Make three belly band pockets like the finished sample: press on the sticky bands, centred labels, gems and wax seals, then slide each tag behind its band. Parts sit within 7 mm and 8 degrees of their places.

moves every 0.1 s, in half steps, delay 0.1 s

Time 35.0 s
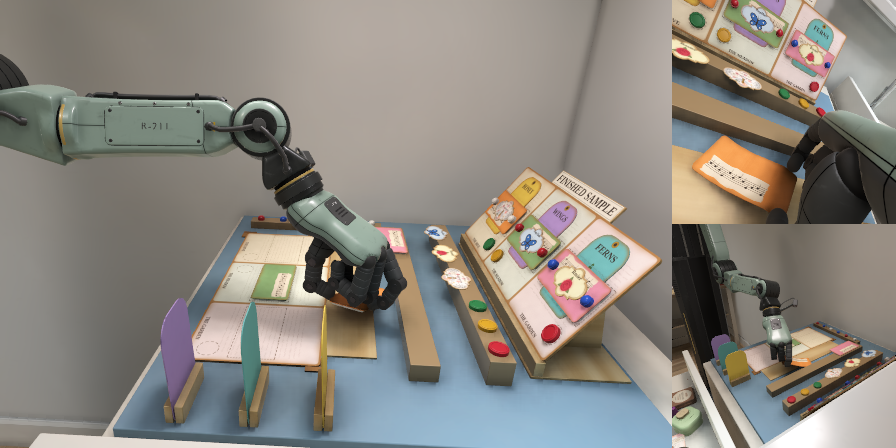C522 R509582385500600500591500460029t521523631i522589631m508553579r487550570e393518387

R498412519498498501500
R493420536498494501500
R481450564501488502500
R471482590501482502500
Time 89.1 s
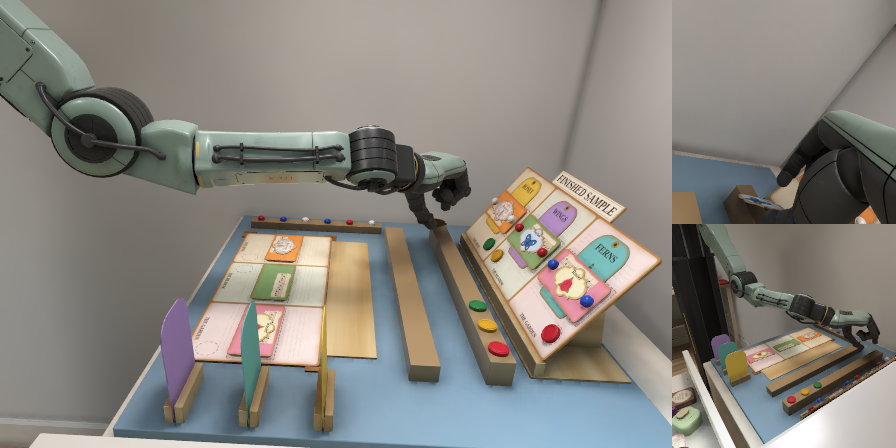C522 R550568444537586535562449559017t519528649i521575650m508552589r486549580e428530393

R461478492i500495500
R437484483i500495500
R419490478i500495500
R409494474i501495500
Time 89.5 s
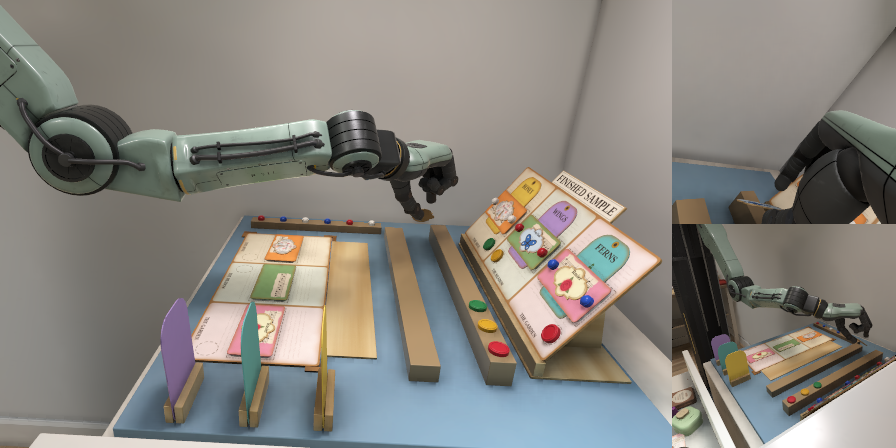C522 R543564443537586535562449559014t519528649i521570650m508552589r486549580e420536392

R404498469497496499500i501494500
R404500469494492496500t500504500i500498499
R405504467487486491500t501508499i501495498m500500497r500500498
R404508465480480485500t501509499i501494497m500499496r500500496
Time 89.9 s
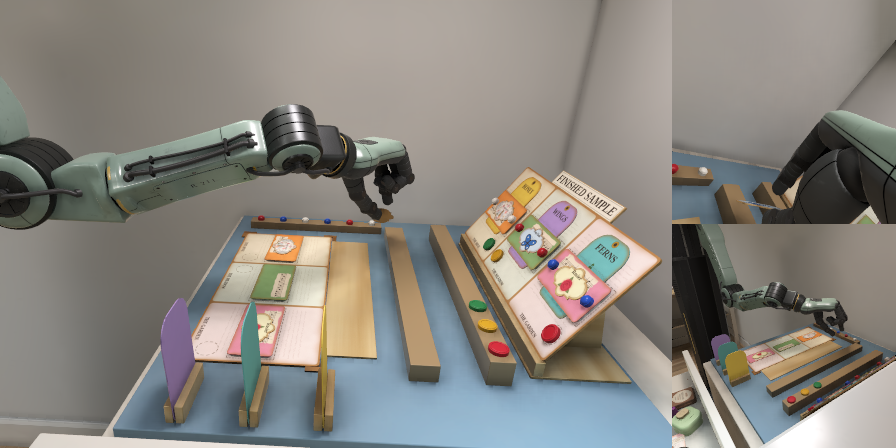C522 R522563436538586534559449562011t519528649i522564651m508552589r486549580e401546388

R406510464476478482500t501510498i501498498m500500496
R406510464476476482500t500509499i500497499m500500496r500500497
R406510464476476482500m500500496r500500497
R406510464475476483500t500506499i500497499m500500496r500500497
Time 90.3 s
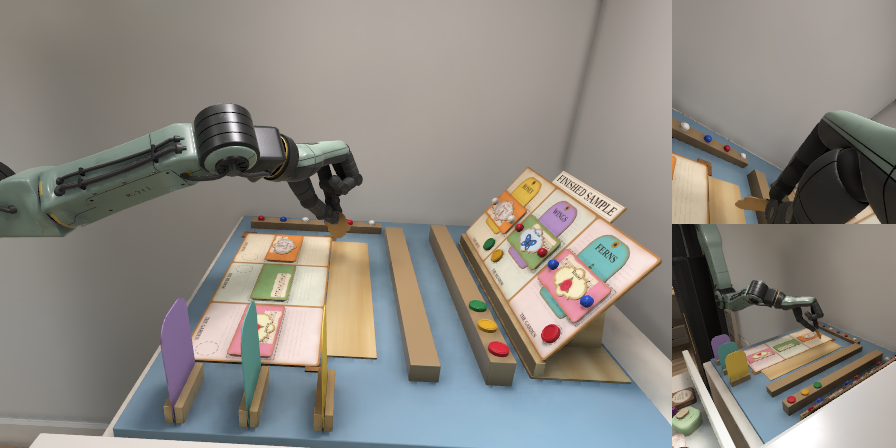C522 R501564428546585526542453578000t520538648i524554648m508552585r486549575e384552386

R406510464475476483500t500506499i501494498m500500496r500501497
R408510463476478482500m500500496r500501497
R438508476483484488500m500500496r500501497
R476504491m500501497r500501497
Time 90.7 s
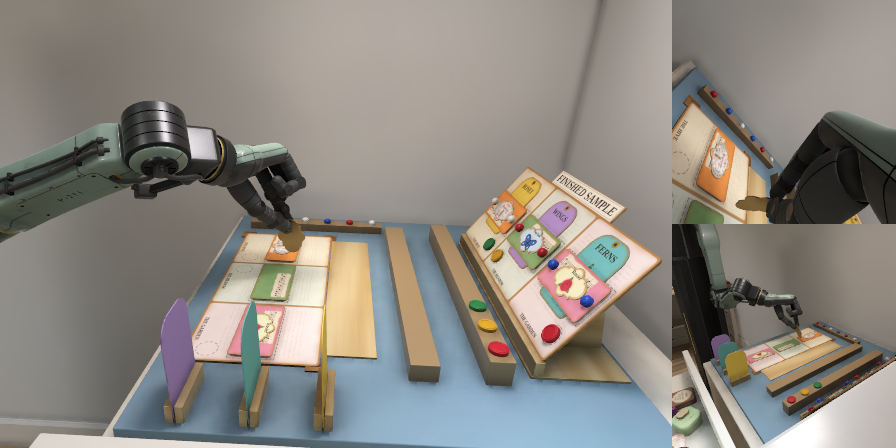C522 R479566419555582519520465592000t520540648i523555648m508552578r486550571e364554385

Rt501504499i501495498r500501497
Rm500501500
Rr500501500
hold
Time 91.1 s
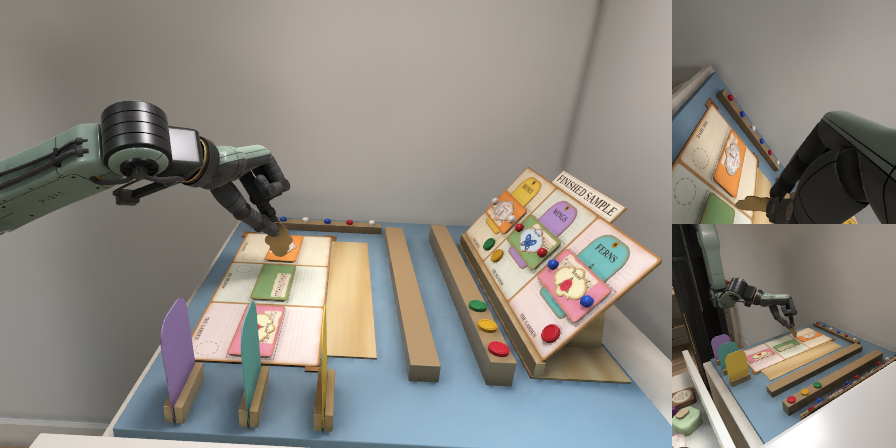C522 R478567418555582518519467592000t520540648i524556648m508553576r486551568e364554385

R500506500501502502500
R499522498498506505500
R499530494494508507500
R499526487489506505500
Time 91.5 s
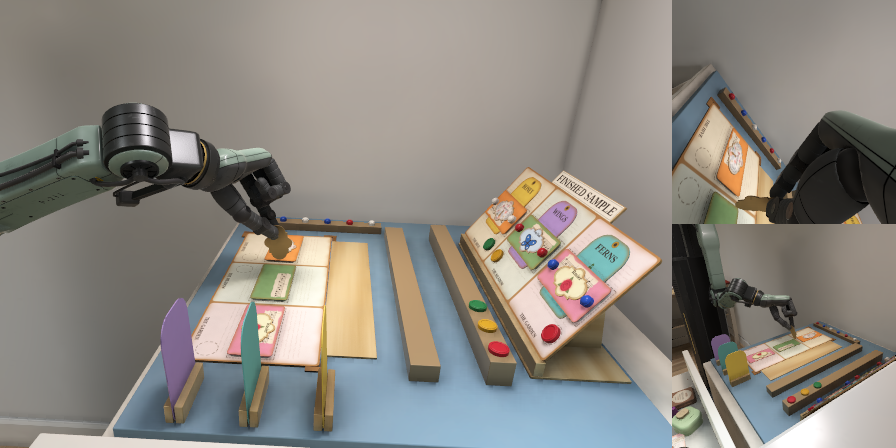C522 R478569418554583517521468592000t520540648i524556648m508553577r486552569e363554385

R498520481486502502500
R499518478483500501500
R500518480481500502500
R499520483481500502500
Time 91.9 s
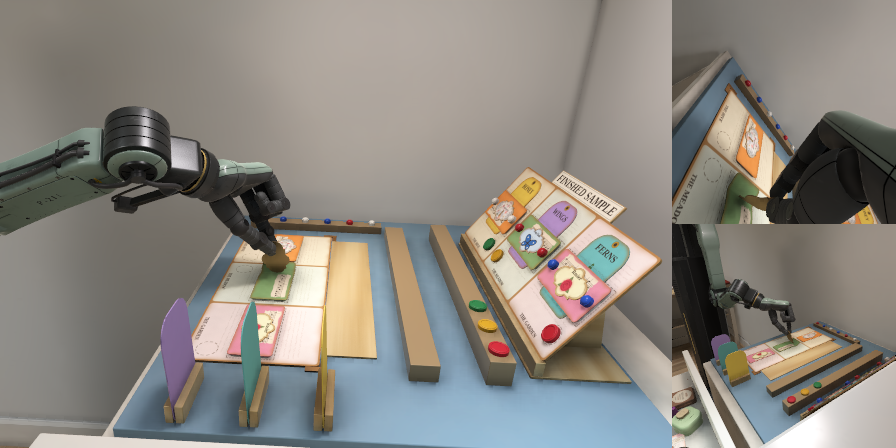C522 R478574414552585507524477594000t520540648i524556648m508553577r486552569e363554385

R500520485482500499500
R499518487485500500500
R499518487485500500500
R499516489485500500500
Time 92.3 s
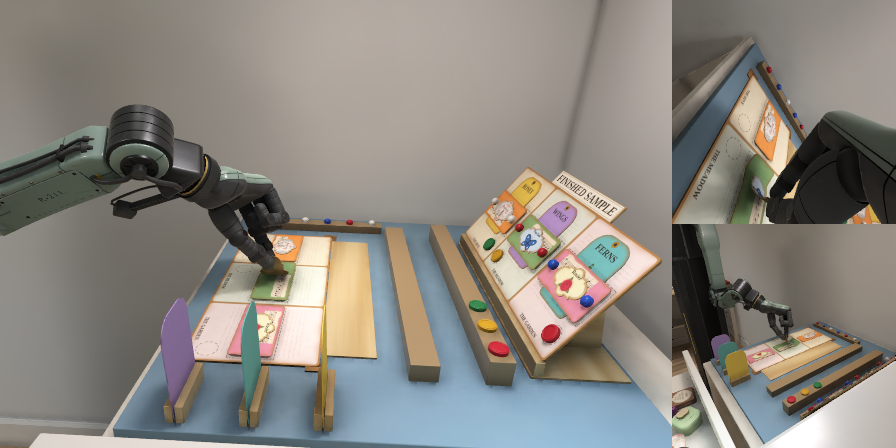C522 R478579409551586495524492597000t520540648i524556648m508553577r486552569e363554385

R500516496487500500500
R500516500489502501500
R499516503492502502500
R500512504
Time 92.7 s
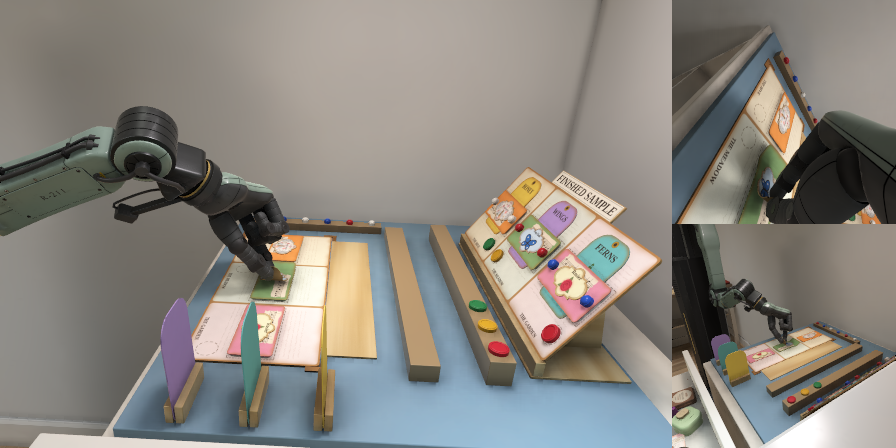C522 R478582408551585486525501597000t520540648i524556648m508553577r486552569e362554385

R501510502
R500510500
R500510500t501505500i501494498
R500510500i501493497
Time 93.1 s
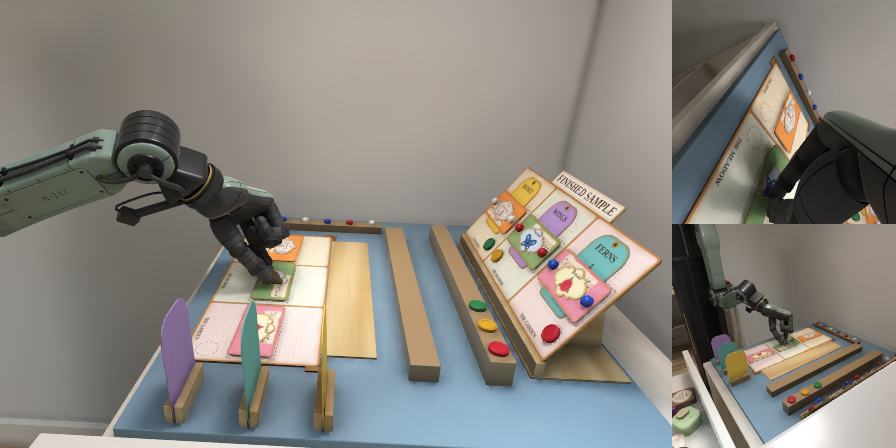C522 R478584409551585485525502597000t519540648i524555648m508553577r486552569e362554385

Rr500500499
Rt503506499i501495498m500501499
hold
Rt500495500i500501500m500499500
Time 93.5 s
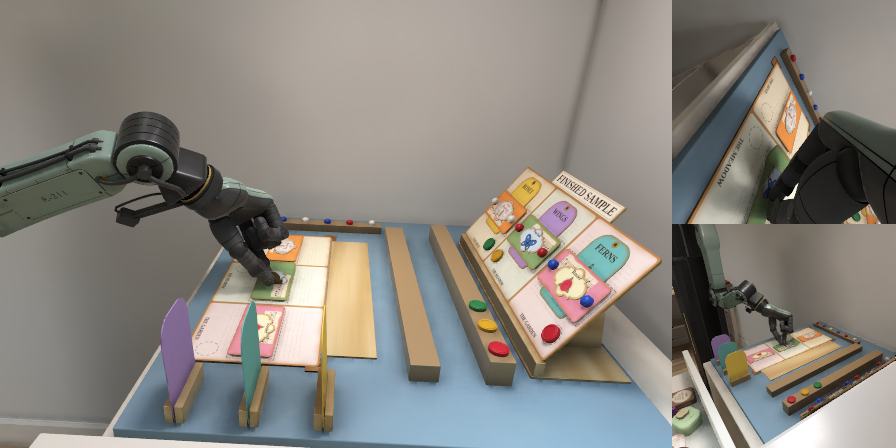C522 R478584409551585485525502597000t518538649i524553647m508554576r486551568e362554385

Rt499493501m500499501
Rt500493501i500501500
Rt500493501
Rt500493500
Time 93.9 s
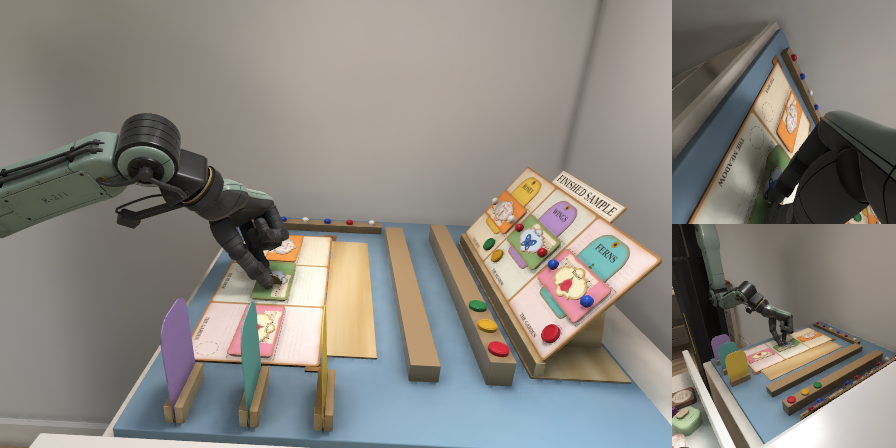C522 R478585409551585485525502597002t518531650i525550646m508553577r486551568e362554385

Rt499493500
Rt499493500
Rt498493500
hold
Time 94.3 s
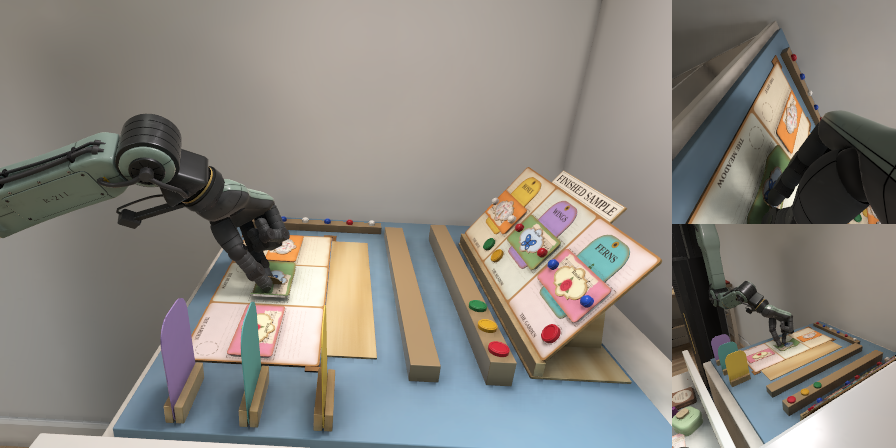C522 R478585409551585486525502597006t518526650i525549646m508553577r486551568e362554385

Rt497493500i500499500
Rt498493500
Rt499493500
Rt500492500
